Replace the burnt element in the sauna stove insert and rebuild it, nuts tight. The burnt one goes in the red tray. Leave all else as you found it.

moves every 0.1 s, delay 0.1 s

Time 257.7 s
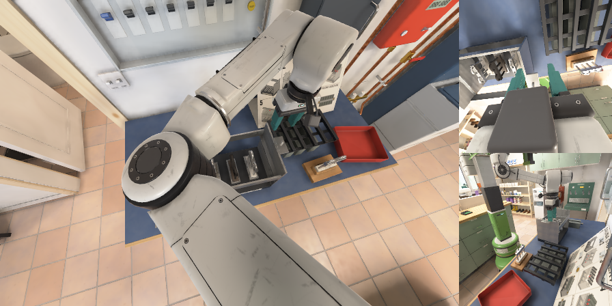C566 R539601318500600500597500525045e481551264

R452495471500500500496
R451497471
R452500472499501500495e476496453
R453506473e480497453
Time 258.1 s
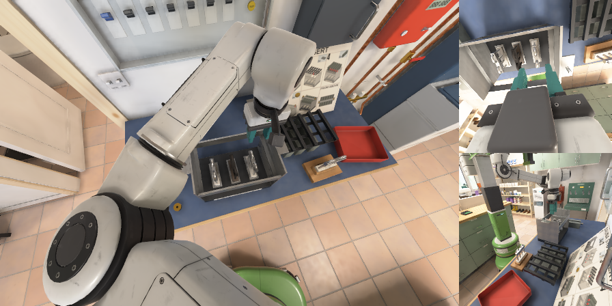C566 R519600306500600501597499524036e468551244

R460515477499500500497
R475529485
R488536493
R496531497
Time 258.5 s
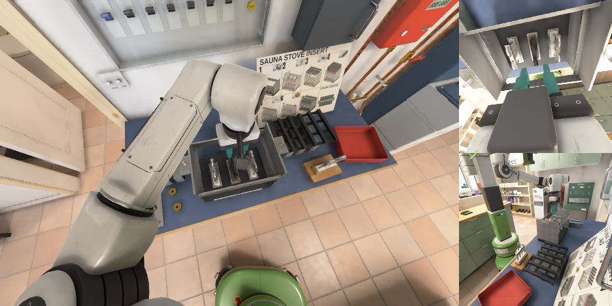C566 R504609298501600500597499524032e463553227

R499519499500501501500
R500508500
hold
R500500500
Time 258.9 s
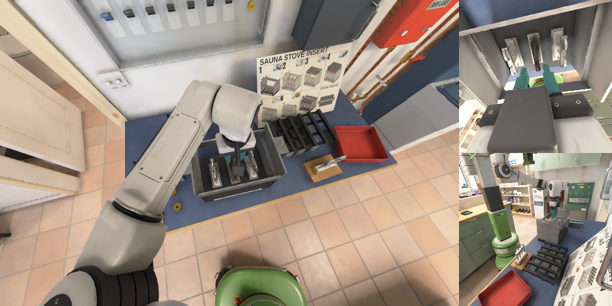C566 R504616297500600500597500523032e464558225

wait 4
R500511500
R500523500e503509498
R500532500e505513497
R500536500e506515497
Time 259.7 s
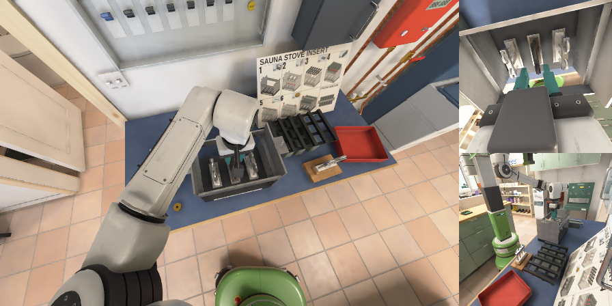C566 R504621297500600500597500523032e465560225

R501533499
R500525499
R500516500
R500509500
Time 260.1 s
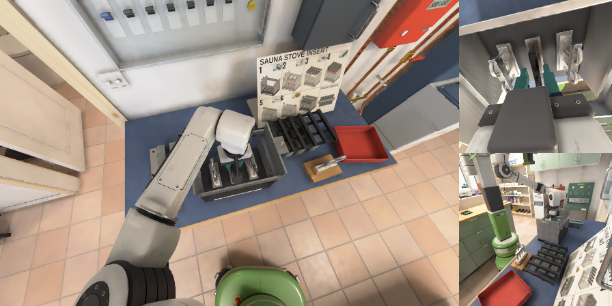C566 R504634297500600500597500523032e468566224

R500503500
hold
hold
R501500500500500500474
hold
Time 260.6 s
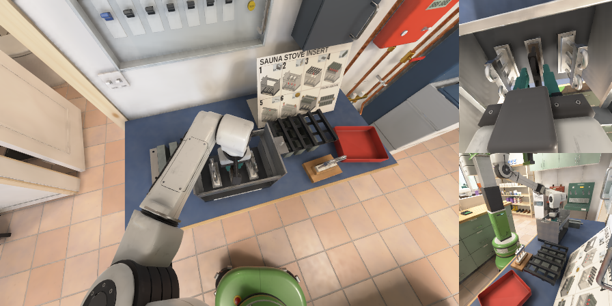C566 R504637297500600500597500523032e468567224

hold
hold
hold
hold
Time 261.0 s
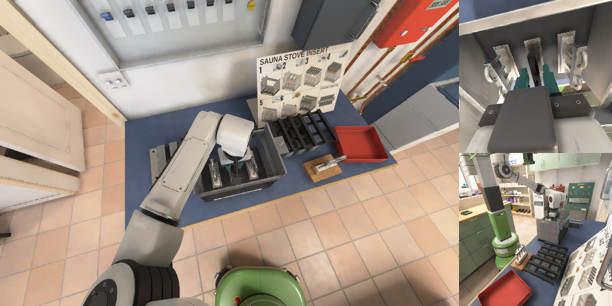C566 R504637297500600500597500523026e468567224

hold
hold
hold
hold
R500488500
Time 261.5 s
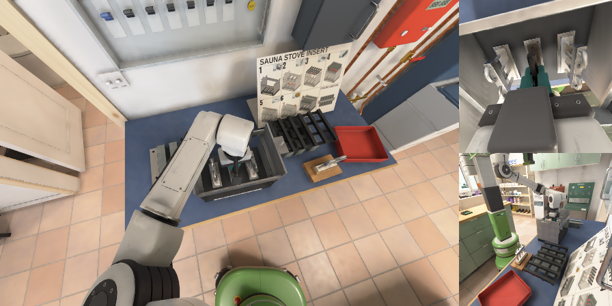C566 R504637297500600500597500523013e468567224

R500475500
R499463500
R500455500e491479503
R500448500e490473506
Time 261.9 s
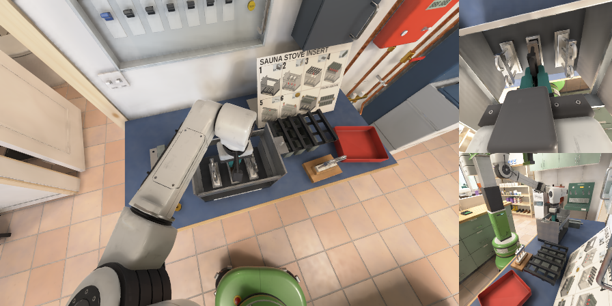C566 R504626297500600500597500523013e467563224

R501444500e490471506
R501443500e491472506
R501443500e492471507
R504444501e492462510
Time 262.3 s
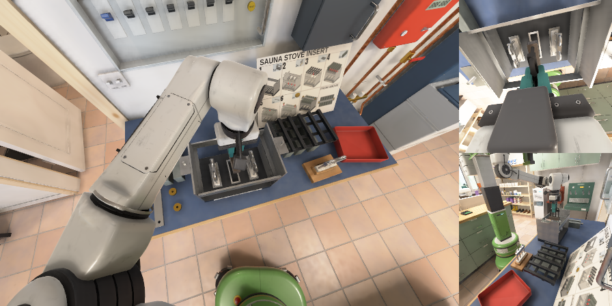C566 R504602297500600500597500523013e462552226

R512447503e494455515
R528461507
R544476511e512493539
R553489513e518503545
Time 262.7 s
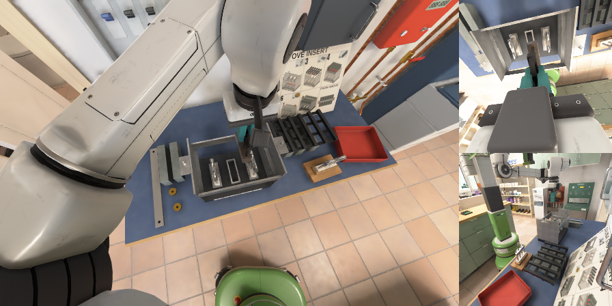C566 R512583299500600500597500523013e461536234

R555496513501499500500e522501546
R556500513e524492546
R556501513e528492546
R555501514e531496544
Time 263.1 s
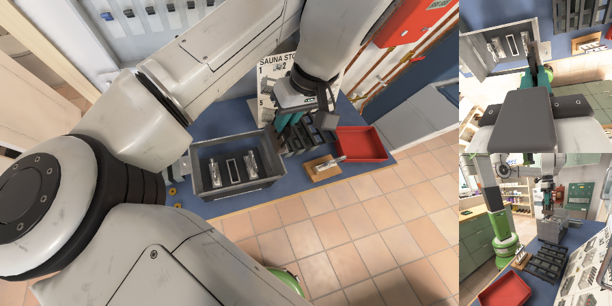C566 R536581305499600500597501524013e470535254

R556501514e536500543
R556502513e539500541
R556503513e541500538
R555504513e542501534
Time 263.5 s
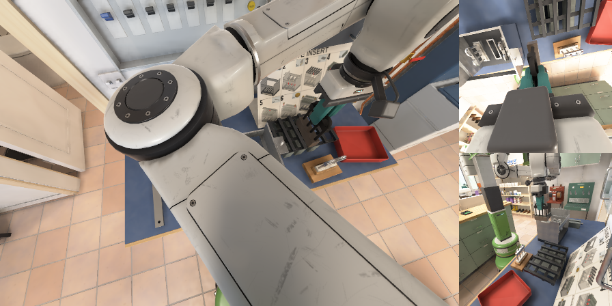C566 R560582311499600500597501524013e485534273

R555505513e545502531
R555506513e547502528
R555507513e549502525
R554509513e548501521
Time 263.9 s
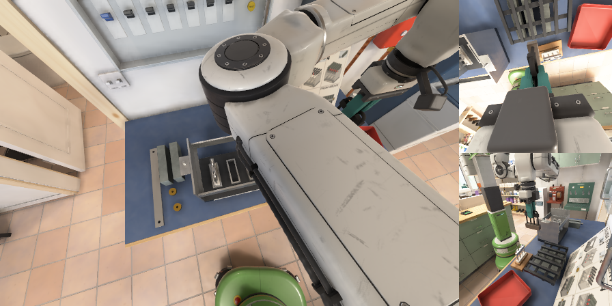C566 R584585317499600500597501524013e505535287

R554511513e550501518
R554513513e550504514
R553515513500499499500e552505511
R552517513e551506507
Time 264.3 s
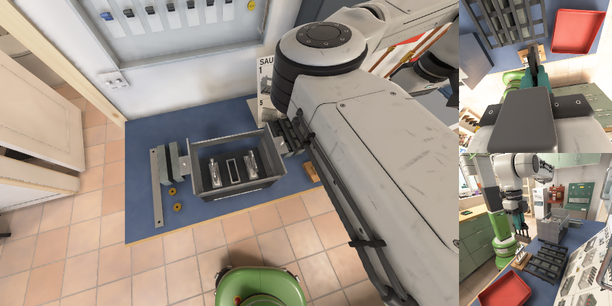C566 R607591323499600499597501524013e528536296

R550521513e552507504
R548526512e551515499
R545531511e549517495
R541536510
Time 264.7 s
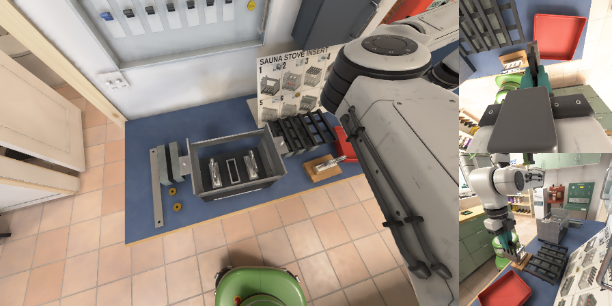C566 R629601328500600499597501525013e551540298

R535541509
R525544507
R516543505
R507535504
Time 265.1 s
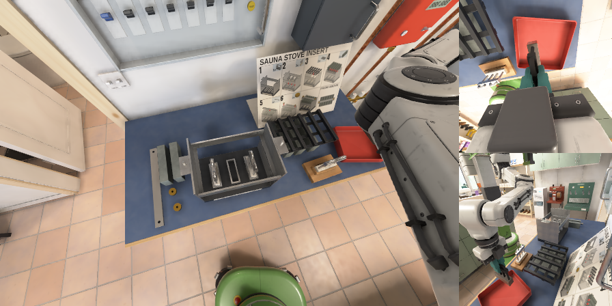C566 R642620332499600499597501525013e570548293

R503524502
R500511501
hold
hold
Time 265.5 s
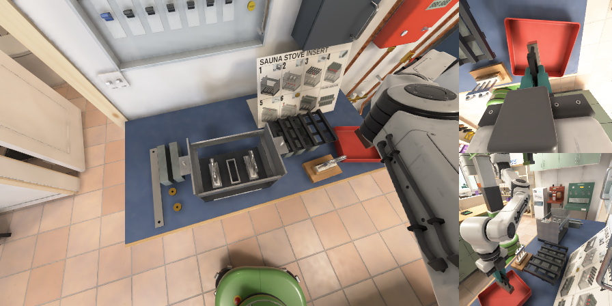C566 R644629332500600500597500525013e575553290

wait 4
R500498500
hold
hold
hold
R500512500
R500525500
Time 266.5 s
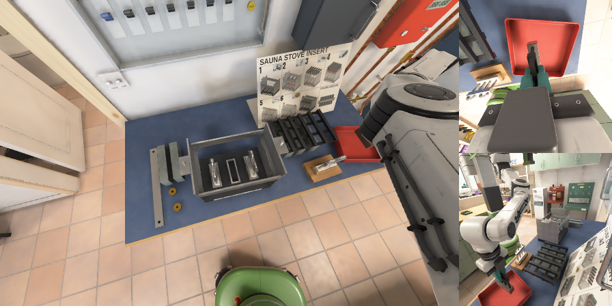C566 R644628332500600500597500525013e575553290

R500531499
R500527500
R500521499
R499513500
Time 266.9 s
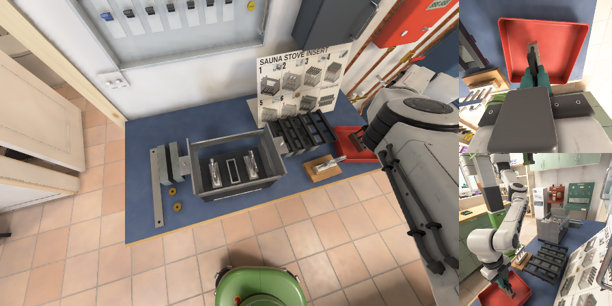C566 R644640332500600500597500525013e580558287

hold
R500500500
hold
hold
R500500500500500500519
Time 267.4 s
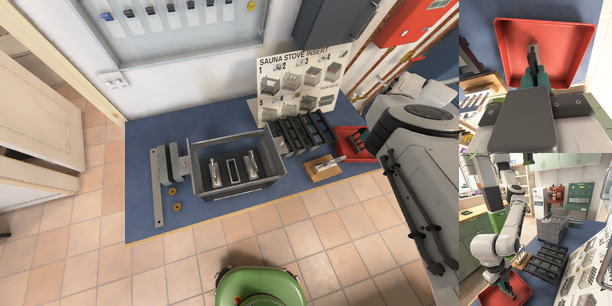C566 R644644332500600500597500525013e581560286

hold
R500499499
hold
hold
hold
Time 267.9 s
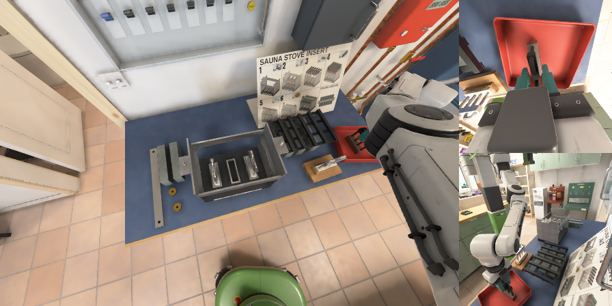C566 R644644332500600500597500525032e581560286

R500494500
R500484500e492491507
R498472499500503500500e484486511
R494465496500509500500e477485513
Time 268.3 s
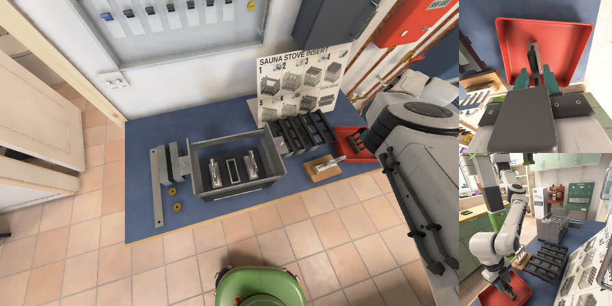C566 R644641332500600500597500525032e579558287

R484467490500519500500e465489514
R471476481500532500500e450494514
R460485473500540500500e442498511
R456491470499543501500e442498506
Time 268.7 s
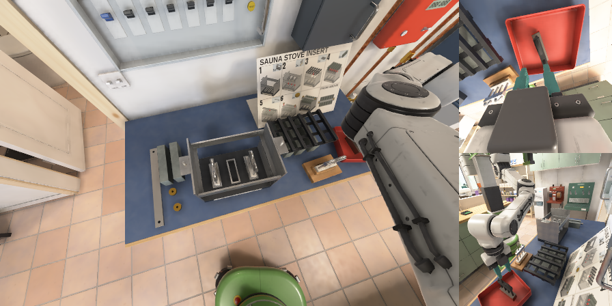C566 R637628328500600501600500497032e564553293

R454495469499544501500
R454497468499545501500
R455498469499544501500e451496496
R458500471499541501500e456493495
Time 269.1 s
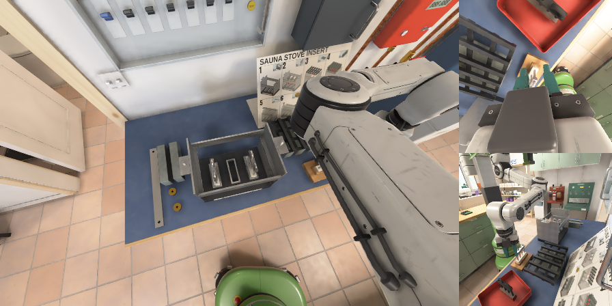C566 R618625315500600501578500437032e539553294

R465500476499534501500e464494494
R475500482499525501500e475496495
R485500489499515500500e486496497
R493500496499507500500e492499498
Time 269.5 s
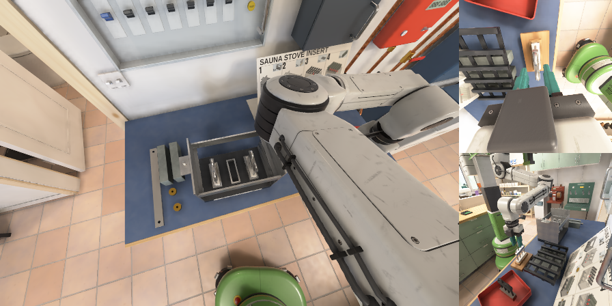C566 R603625304500600501537501407032e523550291

R498500499e499499500
Re501501500
hold
hold
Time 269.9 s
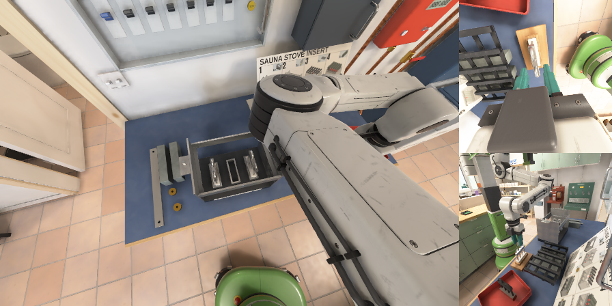C566 R602625303500600500532500405032e522550291

hold
hold
R499513501
R498525501
R498531500
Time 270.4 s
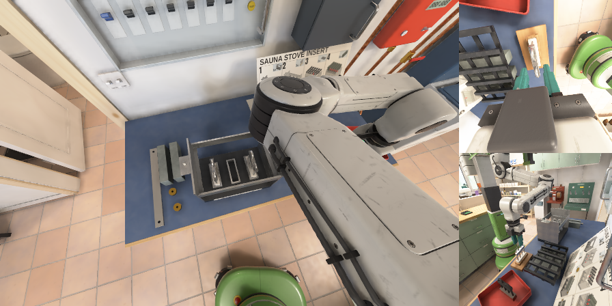C566 R601627303500600500532500405032e522551291

R499528500
R500521500e503508498
R500511500
R500504500
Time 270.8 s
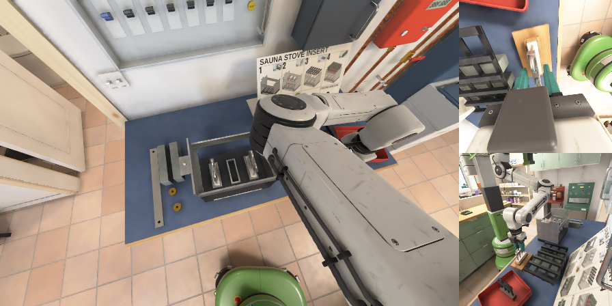C566 R601638303500600500532500405032e523557289

hold
hold
R500500500500500500474
hold
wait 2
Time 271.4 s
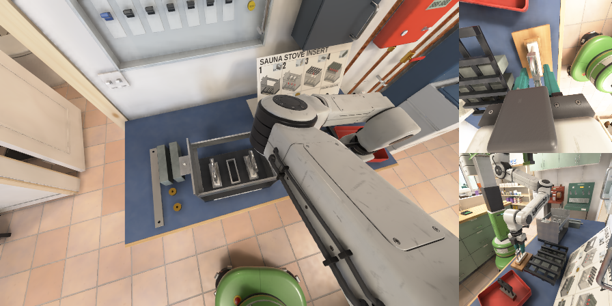C566 R601640303500600500532500405032e523558289

hold
hold
hold
hold
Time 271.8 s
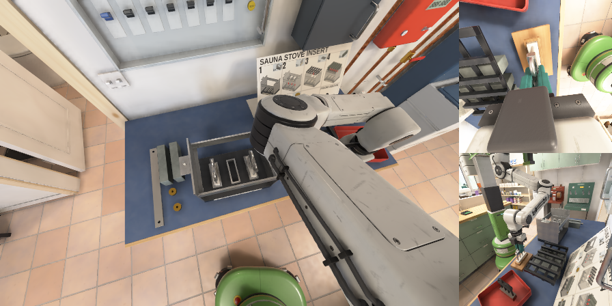C566 R601640303500600500532500405014e523558289

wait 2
R500488499
R500475499
R499463500500497500500
R498455500500494500500e493478505
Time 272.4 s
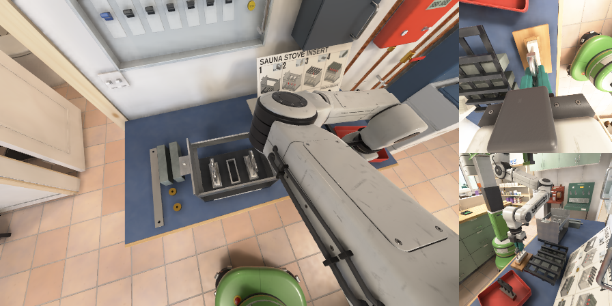C566 R601635303500600500532500405013e522556289

R495448500500488500500e490473505
R490445499500483500500e486472503
R483446499500481500500
R475449499500481500500
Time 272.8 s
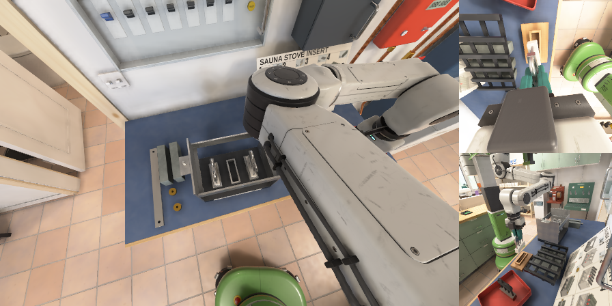C566 R598614303500600500547500412013e518545291

R467454498500481500500
R461459497500481500500e462478485
R455466497500481500500e459479480
R451472497500481500500
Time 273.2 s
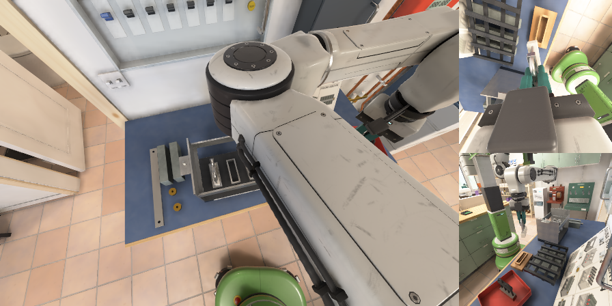C566 R585594302500600500570500429013e504536287

R447478497500481500500
R445482497500481500500e460506465
R445487497499481500500e462512462
R444491497499481500500e463506459
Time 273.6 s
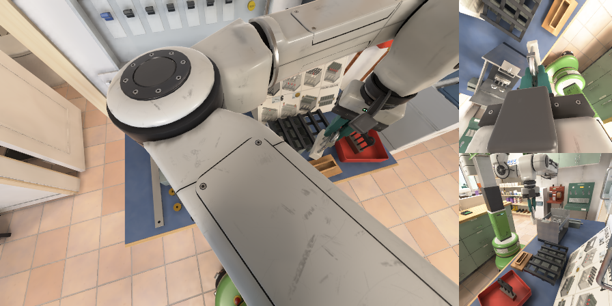C566 R563584301500600501587500452013e485533273

R443493497500481501500e467507458
R443495496500481501500e471508457
R444498496500481500500e473505455
R443499497500481500500e476503455
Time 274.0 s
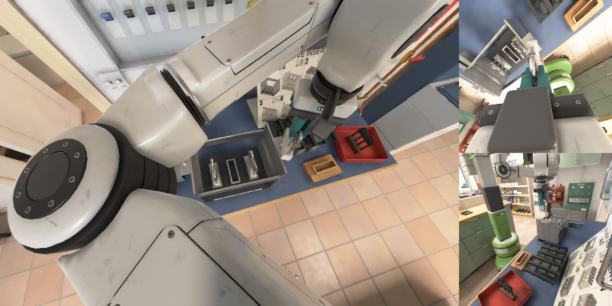C566 R538581299500600500598500478013e471537255

R443502497500481500500e479502455
R445507497500481500500e484497460
R453520497500481501500e488498466
R464533498500483501500e493505474
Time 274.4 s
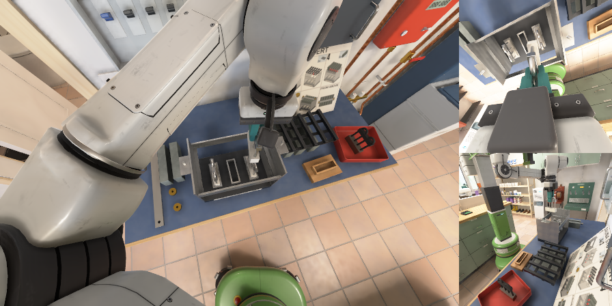C566 R514582298501600500600499507013e462537235

R481545499500490500500e498517483
R494553500e503527491
R500556500e506530495
R500555500e508533495
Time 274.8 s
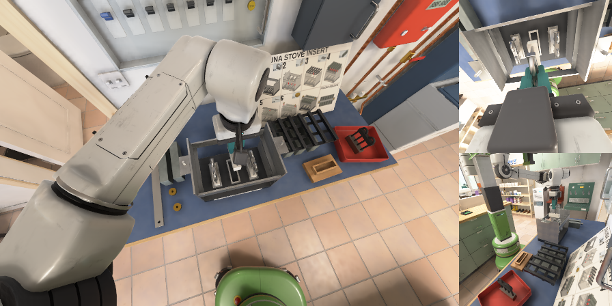C566 R504601297500600500597500523013e460544227

R500552500e510536494
R501547500e510531495
R501535499e507519497
R500523499e504510498
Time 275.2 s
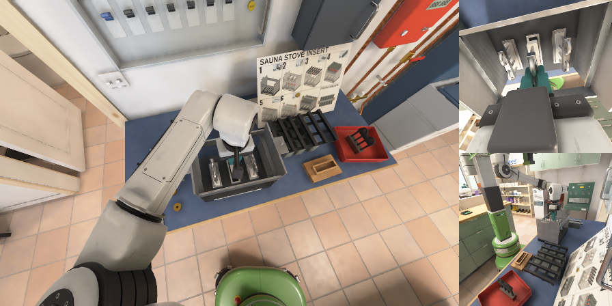C566 R504624297500600500597500523013e465558225

R500511500
R500503500
hold
hold
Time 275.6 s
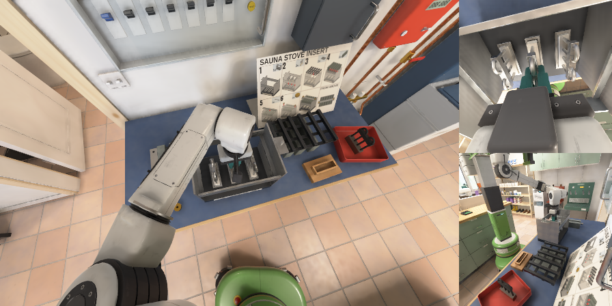C566 R504631297500600500597500523013e466561225

hold
R500501500
R500503500
R500504500
R500505500
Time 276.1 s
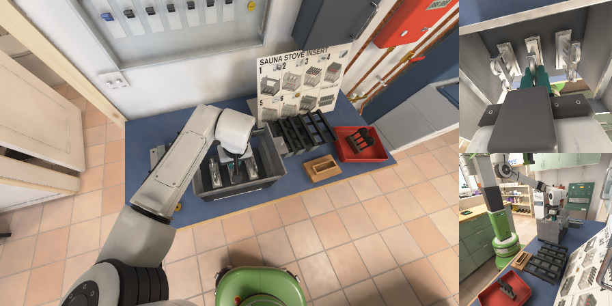C566 R504632297500600500597500523013e466562225

R500505500
R500505500
R500505500
R500505500
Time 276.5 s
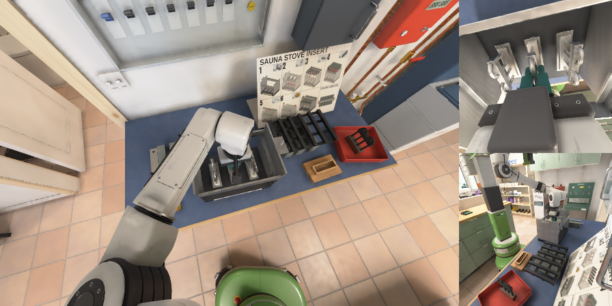C566 R504635297500600500597500523013e467563225

R500504500
R500504500
R500503500
hold
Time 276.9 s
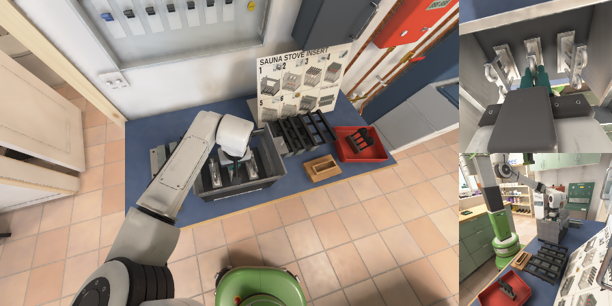C566 R504637297500600500597500523013e467564225

R500500500
hold
hold
R500501500500499500519
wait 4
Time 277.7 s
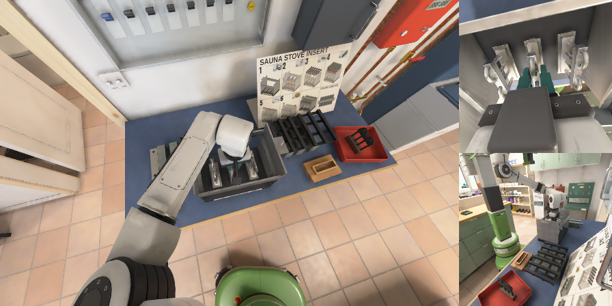C566 R504638297500600500597500523026e467565225

hold
R500493500
R500483500
R500471499
